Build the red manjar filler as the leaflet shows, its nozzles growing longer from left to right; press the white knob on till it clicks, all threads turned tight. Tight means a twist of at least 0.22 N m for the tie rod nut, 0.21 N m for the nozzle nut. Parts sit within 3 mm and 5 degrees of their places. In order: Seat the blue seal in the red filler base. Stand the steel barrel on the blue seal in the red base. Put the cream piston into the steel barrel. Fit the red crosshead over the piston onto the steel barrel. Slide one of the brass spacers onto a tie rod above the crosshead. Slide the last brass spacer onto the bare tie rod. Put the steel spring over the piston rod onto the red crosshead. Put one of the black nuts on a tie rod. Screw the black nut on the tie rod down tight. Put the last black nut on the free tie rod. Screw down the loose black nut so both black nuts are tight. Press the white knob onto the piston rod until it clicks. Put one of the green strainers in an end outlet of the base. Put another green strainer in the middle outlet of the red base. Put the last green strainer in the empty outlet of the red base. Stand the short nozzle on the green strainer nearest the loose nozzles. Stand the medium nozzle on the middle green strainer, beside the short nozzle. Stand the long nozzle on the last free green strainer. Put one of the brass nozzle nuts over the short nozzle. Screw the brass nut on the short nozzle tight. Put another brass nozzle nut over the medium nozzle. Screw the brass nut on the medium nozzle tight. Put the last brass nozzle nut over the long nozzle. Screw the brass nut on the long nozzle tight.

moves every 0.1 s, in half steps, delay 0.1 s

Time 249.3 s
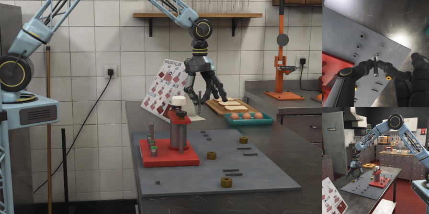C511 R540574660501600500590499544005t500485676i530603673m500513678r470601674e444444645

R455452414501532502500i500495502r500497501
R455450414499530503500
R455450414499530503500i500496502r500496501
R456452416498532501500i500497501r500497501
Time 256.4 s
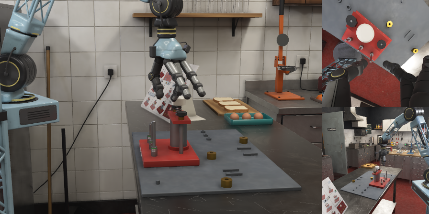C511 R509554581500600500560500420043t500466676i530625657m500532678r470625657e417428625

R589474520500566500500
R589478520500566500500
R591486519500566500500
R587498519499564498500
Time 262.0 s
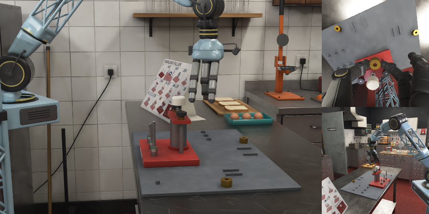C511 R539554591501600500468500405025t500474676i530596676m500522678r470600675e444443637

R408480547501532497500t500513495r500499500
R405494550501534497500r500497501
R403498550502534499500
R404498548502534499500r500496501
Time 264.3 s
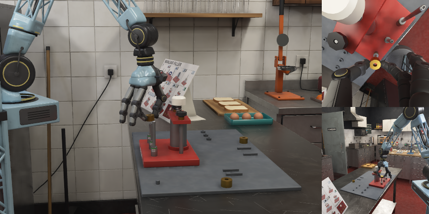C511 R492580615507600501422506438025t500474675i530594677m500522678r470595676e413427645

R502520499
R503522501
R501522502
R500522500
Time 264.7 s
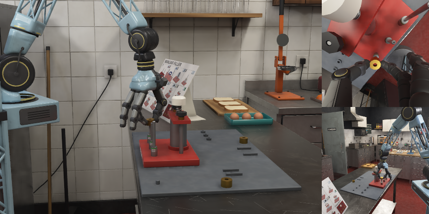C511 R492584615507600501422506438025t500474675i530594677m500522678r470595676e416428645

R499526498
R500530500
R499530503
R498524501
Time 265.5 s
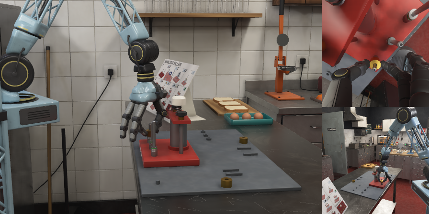C511 R492594615507600501422506438025t500474675i530594677m500522678r470595676e425432646

hold
R498502501
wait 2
Rt500511497m500485495
Rt500504499m500495499
Rt500499500m500500501
Rm500501500
Rt500499500
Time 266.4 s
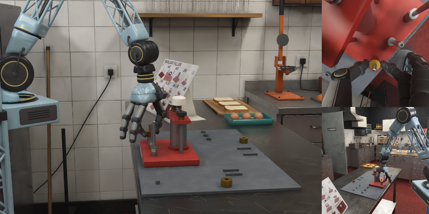C511 R492594615507600501422506438028t500472676i530594677m500523678r470595676e425432646

Rm500501499
Rt500497500i500502499m500503500r500502499
Rt500493500i500511494m500509500r500511495
Rt500488499i500517491m500512500r500516491
Rt500488500i500520488m500513500r500520488
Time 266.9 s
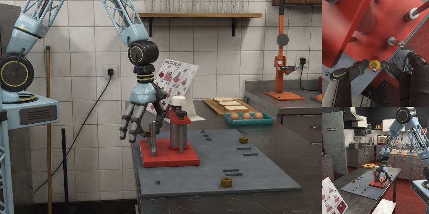C511 R492595615507600501422506438034t500469676i530597675m500527678r470598675e426432646

Rt500488500i500516489m500512500r500518488
Ri500513490r500514490
Rt500496500i500509492r500508493
Ri500506495r500504496
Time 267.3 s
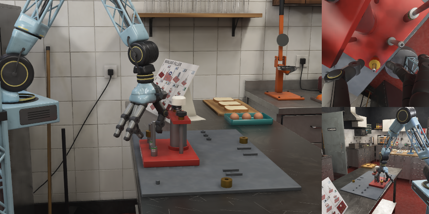C511 R492595615507600501422506438061t500456676i530618662m500541678r470620661e426432646

hold
Rr500502499
Ri500501499
R497500497501500502500
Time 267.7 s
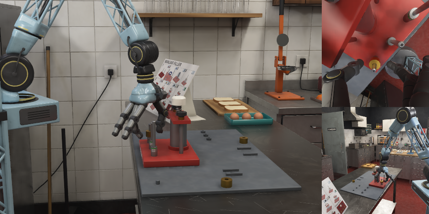C511 R492595615507600501422506438064t500455676i530624657m500542678r470625656e425432646

R492500490499500504500
R493498473498500507500
R493498456498500507500
R486500448500500506500
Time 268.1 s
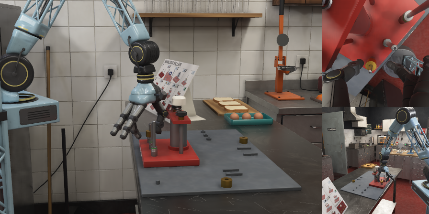C511 R490594611503600500421503438064t500455676i530625657m500542678r470625657e426433645

R473500446499500504500
R444498443499500504500
R420498447t500505500
R415500498
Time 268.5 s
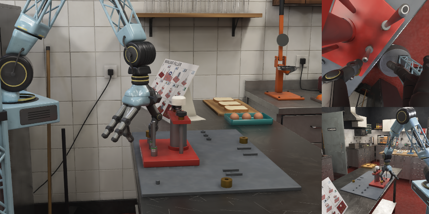C511 R482594599500600500421500439066t500453676i530625657m500542678r470625657e427433641

R432500555t500502500e443474507
R489500580
R547500568t500499500
R573504545
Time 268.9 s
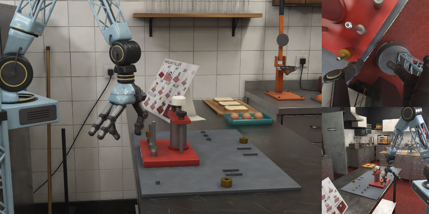C511 R474594609501600500421500438064t500455676i530625657m500542678r470625657e418428641

R567502521
R557500487
R548502456
R517502439
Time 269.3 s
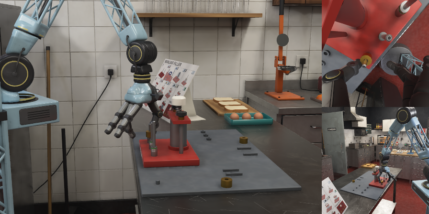C511 R487595612499600500422499437069t500450676i530625657m500542678r470625657e425432646

R482500436t500505500
R447500434t500508499
R422500445t500512499
R417500499
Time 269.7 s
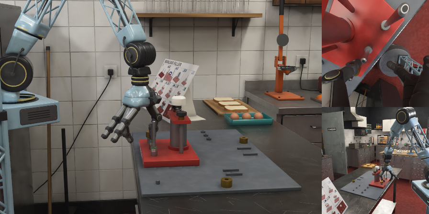C511 R482595599500600500421500438067t500452676i530625657m500542678r470625657e427433640

R435500556t500502500
R490500582
R546500571t500498500
R572502543
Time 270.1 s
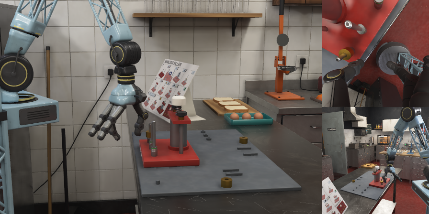C511 R474594609500600500421500438063t500456676i530625657m500542678r470625657e419429641

R567502517
R556500485
R546500456
R515500440t500502500e518506466
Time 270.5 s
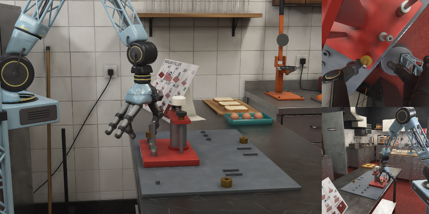C511 R487595612499600500422499437068t500451676i530625657m500542678r470625657e426433647

R482500434t500505500
R447500432t500508500
R422500445t500511500
R417498499t500508500
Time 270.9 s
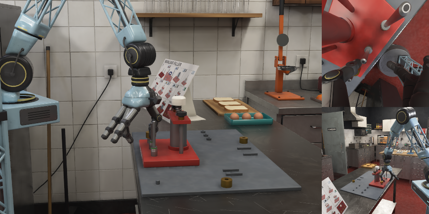C511 R482595599500600500421500438067t500452676i530625657m500542678r470625657e427433640

R435498556t500502500
R489500580t500499500
R545500569
R571502541
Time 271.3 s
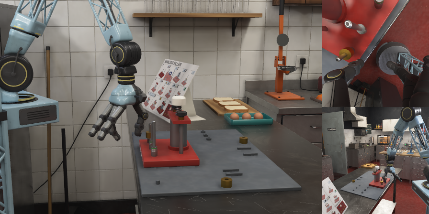C511 R474595609500600500421500438063t500456676i530625657m500542678r470625657e419429641

R565502518
R558500484
R548502454t500498500
R515502440
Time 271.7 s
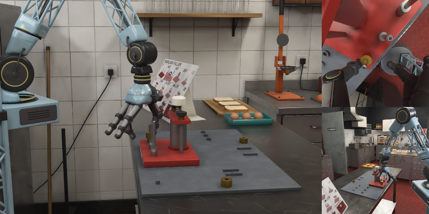C511 R487595612499600500422499437068t500451676i530625657m500542678r470625657e426433646

R480500437t500505499
R447500434t500508499
R422500445t500512499
R415498500t500510499
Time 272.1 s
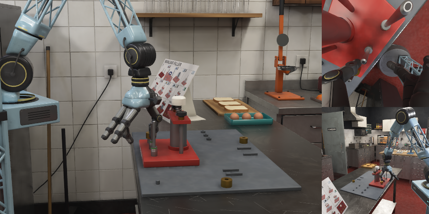C511 R482596599500600500421500439068t500451676i530625657m500542678r470625657e428433640

R435498556t500503500
R491500577t500499500
R547502568t500498501
R572502543e533518527
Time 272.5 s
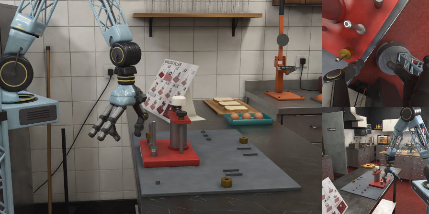C511 R474595609500600500421500438063t500456675i530625656m500542678r470625657e419429642

R566502520
R554500486t500497500
R546500456t500498500
R515500438
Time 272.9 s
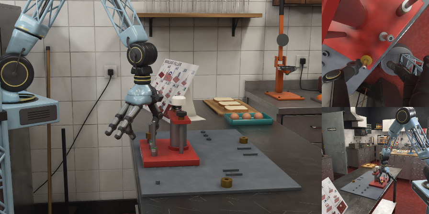C511 R487596612499600500422499437068t500451676i530625657m500542678r470625657e426433646

R482500434t500505500
R447500434t500508499
R422500445t500512499
R415498500
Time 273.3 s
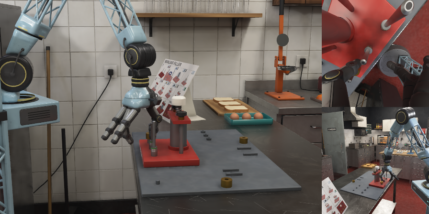C511 R482596599500600500421500439067t500452676i530625657m500542678r470625657e428433640

R433500557t500502500
R481500579t500499500
R523500568
R532500538
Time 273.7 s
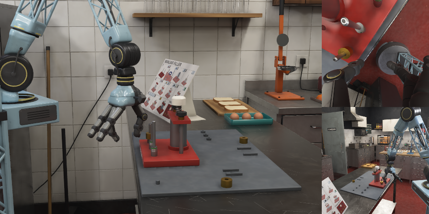C511 R473596609500600500421500438063t500456675i530625656m500542678r470625657e419429641

R513502514
hold
hold
hold
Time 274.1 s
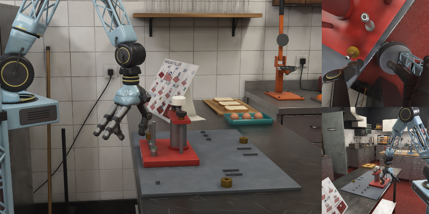C511 R476596613500600500421500438064t500455675i530625656m500542678r470625657e421430645

hold
R505500502
R516502505
R541502509
R560500507
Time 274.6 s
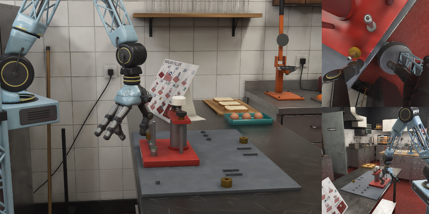C511 R477596613500600500421500438064t500455675i530625656m500542678r470625657e422431645

R557500482
R541500454
R510500437t500501500e518504466
R487500439t500505500
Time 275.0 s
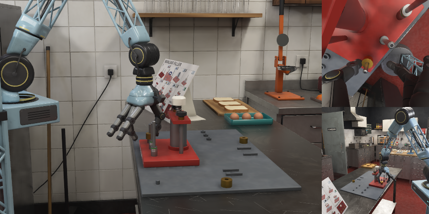C511 R488596610499600500422500438068t500451676i530625656m500542678r470625657e429434646

R492500458t500508500
R509500484t500510500
R524500519
R524500540t500501500
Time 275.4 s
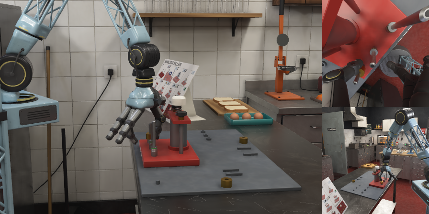C511 R489596602500600500421500438065t500454676i530625656m500542678r470625657e431435641

R514500535499496498500t500499500
R503500516501490496500t500498500
R498500507501480491500
R497500510502472489500
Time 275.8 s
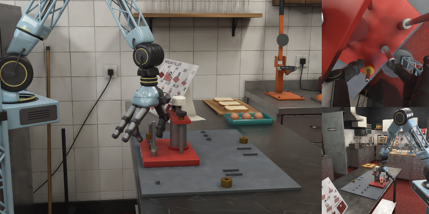C511 R492596608501600500423501436063t500456676i530625656m500542678r470625657e431435644

R496502512504468486500
R496502514504466486500
R494502513502466487500
R496500512500468487500
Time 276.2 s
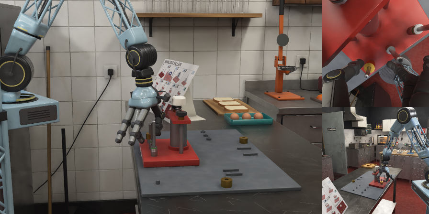C511 R492597611510599503441508420064t500455676i530625656m500542678r470625657e426432637

R496500508501478489500
R499500504500486494500
hold
hold
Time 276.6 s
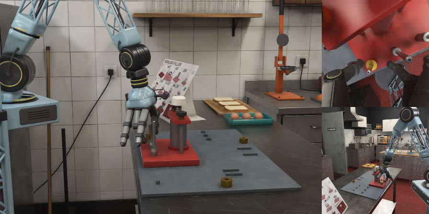C511 R491597613516599505457512411064t500455676i530625656m500542678r470625657e423430631

hold
hold
R499500504t500504500m500497500
R501500508t500507500m500493500
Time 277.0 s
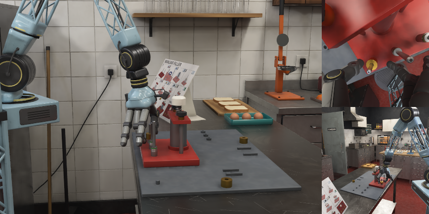C511 R491597613516599505457512410064t500455676i530625656m500542678r470625657e423430631

R503500508t500510500m500490500
R503500508t500511500m500489500
R503498508t500508499i500497503m500488498r500499501
R503498508t500501500i500500501m500500501r500500499
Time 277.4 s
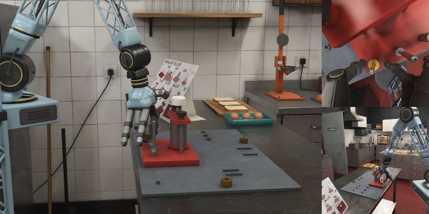C511 R491597614516599505457512411047t500463676i530625656m500534678r470625657e423430632

R502500506t500502500m500500501
Rt500505499i500499500m500494499r500500499
Rt500516495i500496503m500476492r500499501
Rt500501500i500501499m500499500r500504496
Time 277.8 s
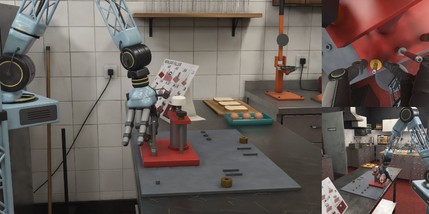C511 R492597615516599505457512411039t500467676i530623658m500530678r470620661e423430633

Rt500498501i500505496
Rt500502501i500506495m500494499
Rt500516495i500501499m500473490r500501499
Rt500528489i500494505m500457479r500498502
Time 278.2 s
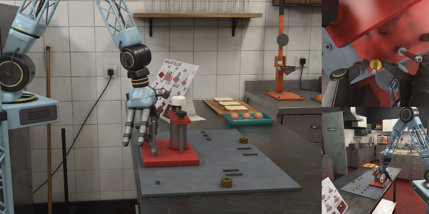C511 R492597615516599505457512411033t500471675i530623659m500527678r470619662e423430633

Rt500528487i500491507m500455475r500495504
Rt500529487i500492506m500454475r500494505
Ri500492506r500493505
R501498502502508499500i500492505
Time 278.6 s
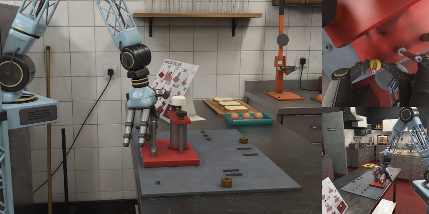C511 R492597615516599505457512411024t500476674i530615665m500523677r470615666e423430633

R499498503502518499500i500492505r500496502
R499498503502524499500i500492505
R501498502500526500500i500492505
R501498502500528500500i500492504
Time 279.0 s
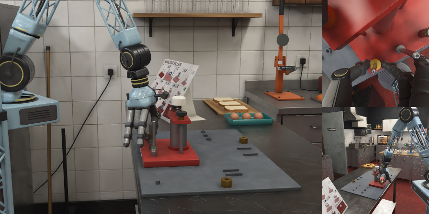C511 R492597615517599504448512416024t500476674i530606671m500523677r470604673e423430635

R499498504500528500500
R499498503502528499500
R501498502501528497500i500496502
R501498502499526498500
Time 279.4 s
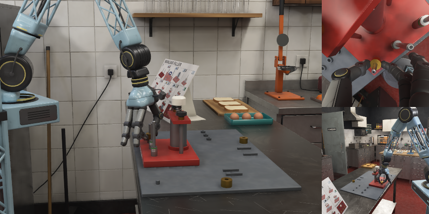C511 R492597615517599500432512428024t500476674i530598675m500523677r470602674e423431640

R499498503500522500500
R501498502500514500500
hold
hold
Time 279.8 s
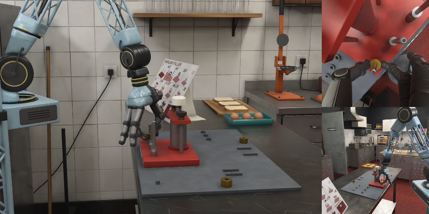C511 R492597615517598497422512438024t500476674i530595676m500523677r470602674e424431644

R501498502502502499500t500522491m500464483r500505497
Rt500508498m500487496r500502499
Rt500499500m500499500r500501500
Rm500501500r500499501
